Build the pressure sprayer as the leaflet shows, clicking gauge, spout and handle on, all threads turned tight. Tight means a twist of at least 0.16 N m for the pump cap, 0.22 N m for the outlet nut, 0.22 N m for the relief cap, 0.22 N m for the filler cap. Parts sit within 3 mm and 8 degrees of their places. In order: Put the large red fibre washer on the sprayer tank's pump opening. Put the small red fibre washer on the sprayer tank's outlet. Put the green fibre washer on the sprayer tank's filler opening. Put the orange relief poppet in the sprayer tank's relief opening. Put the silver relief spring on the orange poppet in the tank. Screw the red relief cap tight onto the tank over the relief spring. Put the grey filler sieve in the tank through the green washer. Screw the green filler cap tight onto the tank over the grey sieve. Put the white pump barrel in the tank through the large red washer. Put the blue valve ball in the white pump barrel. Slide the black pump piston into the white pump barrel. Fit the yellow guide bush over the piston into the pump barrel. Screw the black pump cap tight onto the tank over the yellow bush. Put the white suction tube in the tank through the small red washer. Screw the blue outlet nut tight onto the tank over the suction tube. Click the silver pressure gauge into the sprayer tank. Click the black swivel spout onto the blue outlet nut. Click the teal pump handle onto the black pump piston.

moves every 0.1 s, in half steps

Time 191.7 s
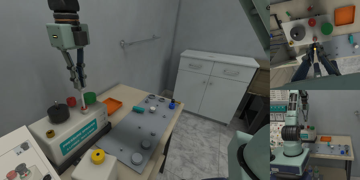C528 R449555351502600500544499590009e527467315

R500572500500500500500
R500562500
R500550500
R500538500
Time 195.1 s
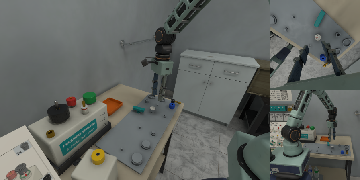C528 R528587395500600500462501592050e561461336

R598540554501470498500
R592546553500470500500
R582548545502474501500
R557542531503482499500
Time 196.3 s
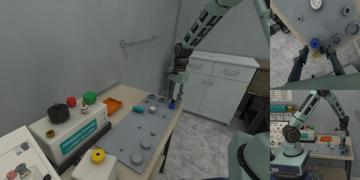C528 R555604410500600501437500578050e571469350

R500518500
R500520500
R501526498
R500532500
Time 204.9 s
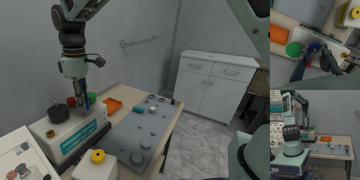C528 R450574351500600500510500400032e515473300

hold
hold
R496502499498500499510
hold
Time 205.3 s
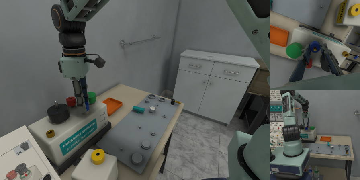C528 R450574351500600500508500400034e515473300

hold
hold
R502500501499472502500
R500500500500428500500
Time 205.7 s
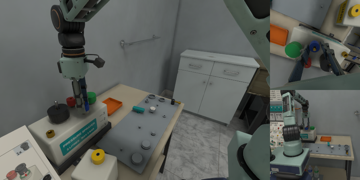C528 R449575350500600499516499401042e515473301

R502498501502398501500
R500500500502390501500
R500500500500388500500
R500500500500390500500
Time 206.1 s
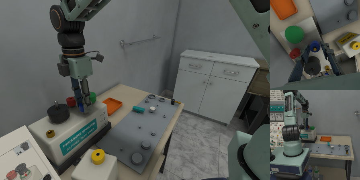C528 R449575350501600500583499445042e518472306

R502500501500390500500
R500500500500390500500
R499500502500388500500
R500500500500388500500
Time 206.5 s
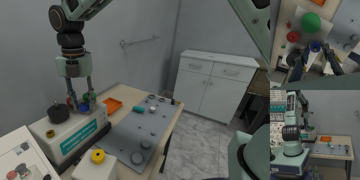C528 R449575350501600500597499526042e521471311

R502500501500388500500
R500500500500388500500
R500500500500390500500
R500500500500388500500
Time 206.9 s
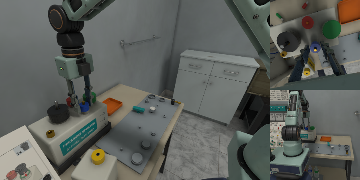C528 R449575350501600501543499590042e523470316

R502500501500388500500
R502500501500390500500
R500500500500388500500
R500500500500390500500
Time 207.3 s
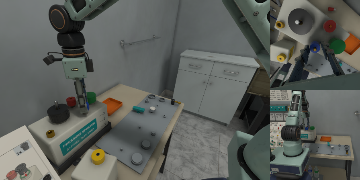C528 R450575350500600501460499592042e526470322

R500500500500388500500
R500502500500390500500
R500502500500390500500
R500500500500388500500
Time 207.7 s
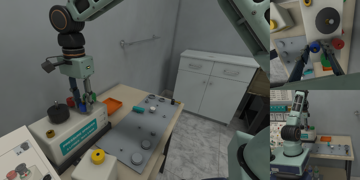C528 R449575350500600500405500530042e528471327

R502498501500414500500
R500500500500458500500
R498502499500492500479
hold
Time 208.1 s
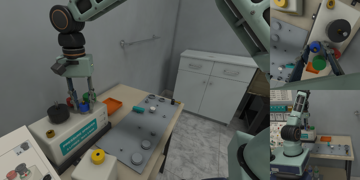C528 R449575350500600500400500491039e529472330

hold
hold
hold
hold
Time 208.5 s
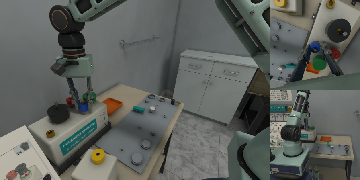C528 R449575350500600500400500491032e529472330

R500500500500526500500
R500500500500570500500
R500500500500600500500
R500500500500610500500
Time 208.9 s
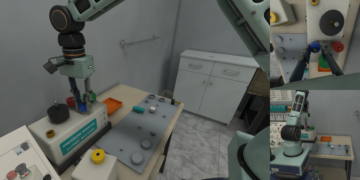C528 R450575350500600501407500536032e528471327

R500500500500612500500
R500500500500612500500
R500500500500612500500
R500500500500612500500
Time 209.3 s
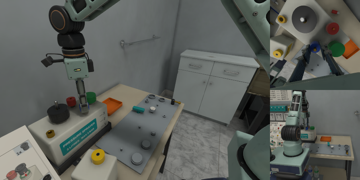C528 R450575350501600501467500594032e525470321

R498498499500612500500
R498498499500612500500
R498498499500610500500
R500500500500612500500
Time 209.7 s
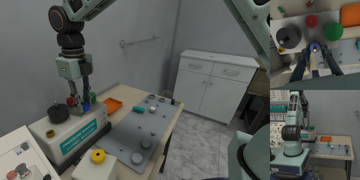C528 R450575350501600500550499587032e523471316

R500500500499612502500
R498500499499612502500
R498500499500612500500
R498500499500614500500
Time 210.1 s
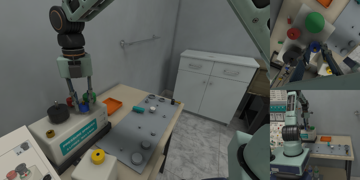C528 R450575350501600500598499520032e520471311

R498500499499614502500
R498500499499612502500
R498500499500612500500
R498500499500612500500
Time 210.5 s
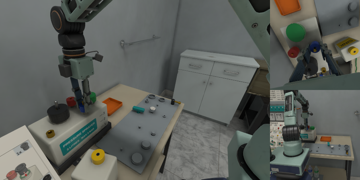C528 R450575351501600500578499438032e518472306

R499500497499610502500
R499500497499610502500
R498498499498586499500
R498498499500542500500
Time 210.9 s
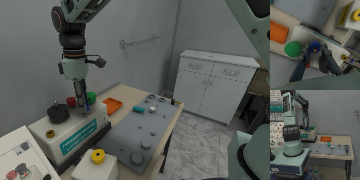C528 R450575351500600500513500401032e515473301

hold
hold
hold
R499498497497498501510
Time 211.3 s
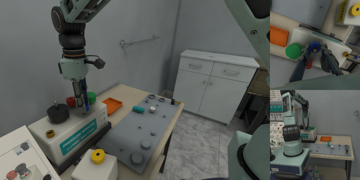C528 R450575351500600500508500400032e515473300

hold
R499500497500500500500
hold
R501500503500474500500
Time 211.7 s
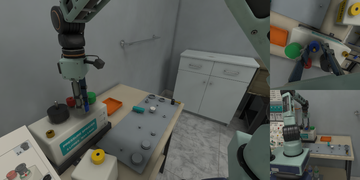C528 R449575350500600500511500401042e515473300

R501500503500428500500
R502500501500398500500
R500500500500390500500
R500500500500390500500
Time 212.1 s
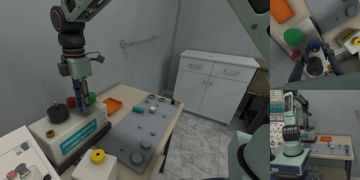C528 R449575350501600499576499435042e517472305

R502500501502390501500
R500500500502388501500
R500500500500388500500
R500500500500390500500
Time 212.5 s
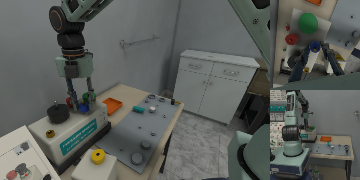C528 R449575350501600500599499516042e520471310

R502500501500390500500
R502500501500390500500
R500500500500388500500
R500500500500388500500
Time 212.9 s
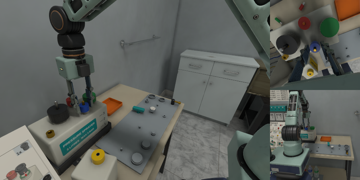C528 R450575350501600500553499585042e523470315

R500500500500390500500
R500500500500388500500
R500500500500390500500
R500500500500390500500
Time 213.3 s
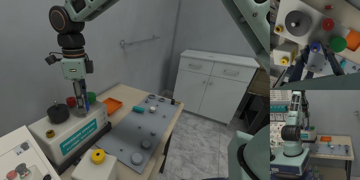C528 R449575350500600500470500595042e525470321

R501502503502388501500
R501502503502390501500
R500500500501390498500
R500500500501390498500
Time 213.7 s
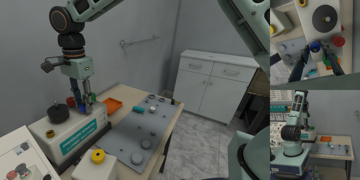C528 R449575350500600501408500540042e528471326

R500500500500390500500
R502500501500414500500
R500500500500458500500
R498500499500490500479
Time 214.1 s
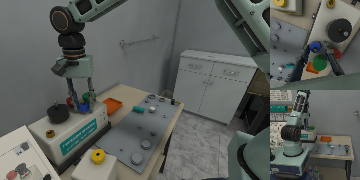C528 R449575350500600501400500491042e529472330

R500500500
hold
hold
hold
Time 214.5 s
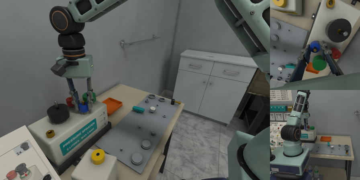C528 R449575350500600501400500491032e529472330

hold
R500500500500526500500
R500500500500572500500
R500500500500602500500
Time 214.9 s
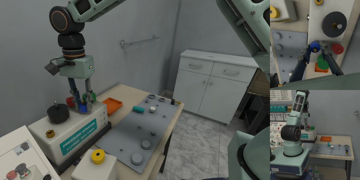C528 R449575350500600501404500527032e528472328

R500500500500610500500
R500500500499612502500
R500500500499612502500
R500500500500610500500
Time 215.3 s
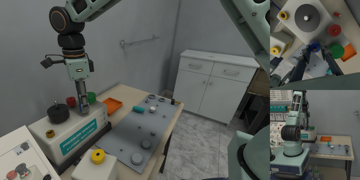C528 R450575350501600501457500590032e526471323

R500500500500610500500
R500500500500612500500
R498500499500612500500
R498500499500612500500
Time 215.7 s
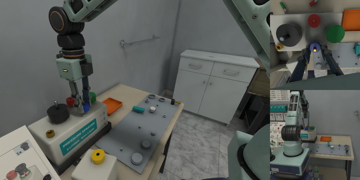C528 R450576350501600500540499592032e523471317

R498500499500612500500
R500500500500612500500
R500500500499610502500
R498500499500612500500
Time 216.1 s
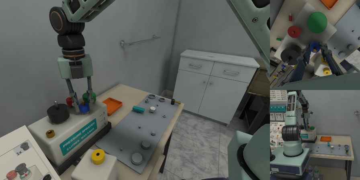C528 R450576350501600500595499530032e521471312

R498500499500612500500
R500500500499612502500
R500500500500612500500
R500500500500612500500
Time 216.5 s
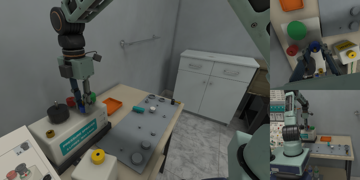C528 R450576350501600500585499447032e518472307

R498500499500610500500
R498500499500610500500
R499500497500612500500
R499500497498586499500
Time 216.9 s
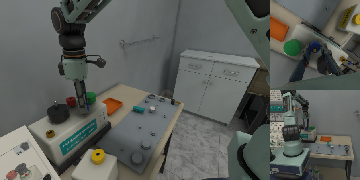C528 R450576351500600500518500402032e516473302

R499500497499542502500
hold
hold
R499500497498498499510
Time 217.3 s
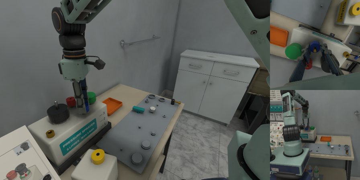C528 R450576351500600500508500400032e515473300

hold
R500500500
hold
R501500503500492500500
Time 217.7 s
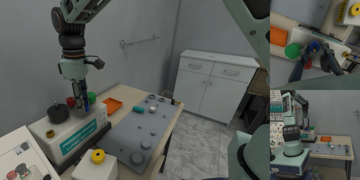C528 R449576350500600499509499400042e515474301

R500500500500452500500
R500500500502410501500
R500500500501392503500
R502500501500390500500
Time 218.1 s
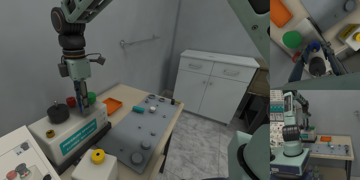C528 R449576350500600500561500421042e517472304

R502500501500388500500
R500500500500388500500
R500498500500390500500
R500498500500388500500
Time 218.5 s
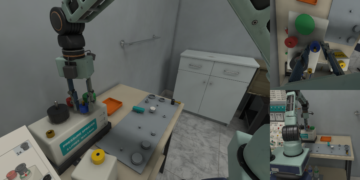C528 R449576350501600500600499505042e519471310

R502500501500388500500
R502502501500388500500
R500502500500390500500
R500500500500388500500
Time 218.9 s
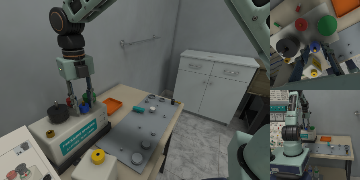C528 R450576350501600500562499579042e522471315

R500500500500388500500
R499500502500390500500
R500500500500388500500
R500500500500388500500
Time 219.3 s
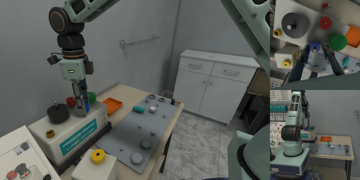C528 R450576350501600501481500598042e525471320

R500500500500390500500
R500500500500388500500
R500500500500388500500
R500500500500390500500
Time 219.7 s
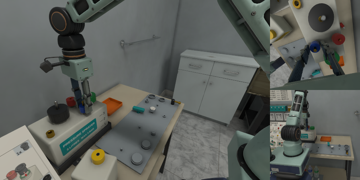C528 R449576350500600501413500550042e527471326

R500502500500388500500
R500500500500396500500
R500500500500436500500
R500500500500478500479
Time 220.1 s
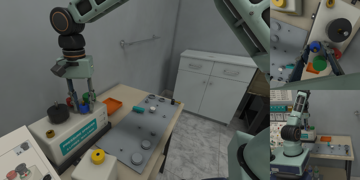C528 R449576350500600501400500491042e529472330

hold
hold
hold
hold
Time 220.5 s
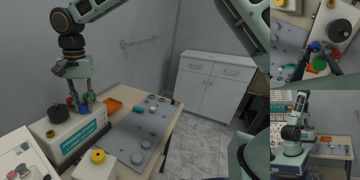C528 R449576350500600501400500491032e529473330

hold
R500500500500508500500
R500500500500548500500
R500500500500590500500
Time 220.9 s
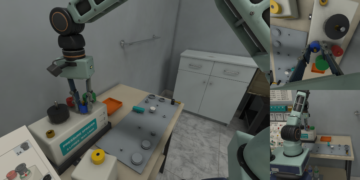C528 R449576350500600501401500517032e529472329

R500500500500608500500
R500500500500610500500
R500500500500610500500
R500500500499612502500
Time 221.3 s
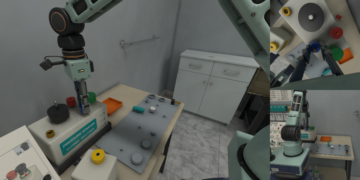C528 R450576350501600501447500585032e526471324

R500500500499610502500
R500500500500612500500
R500500500500612500500
R500500500500610500500
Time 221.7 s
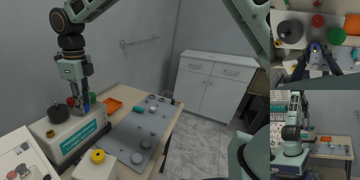C528 R450576350501600501529499596032e524471318

R498500499500612500500
R498500499500612500500
R498500499500612500500
R500500500500610500500
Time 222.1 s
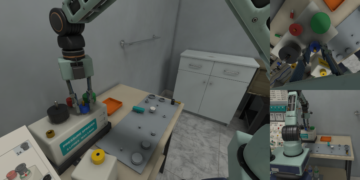C528 R450576350501600500592499540032e521471313

R500500500500610500500
R500500500499612502500
R498500499499612502500
R498500499497610501500
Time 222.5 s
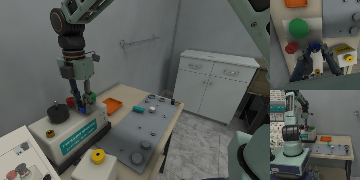C528 R450576350501600500591499458032e518472308

R498500499499610502500
R498500499500612500500
R498500499500612500500
R499500497500604500500
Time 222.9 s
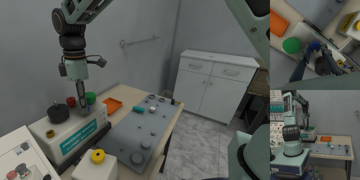C528 R449576350500600500530500404033e516473303

R498500499500566500500
R502500501498526499500
hold
hold
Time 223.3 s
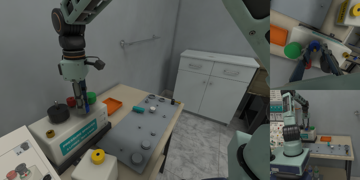C528 R449576351500600500510500401033e515474301

R503500499500524500500
R503500499500544500500
R501500498498532499500
R499500497498512499500
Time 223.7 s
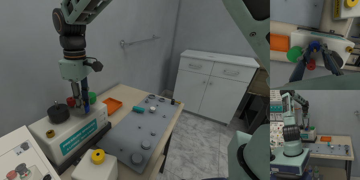C528 R450576351500600500489500401032e514474300

hold
hold
R501500498500524500500
R501500498498542499500
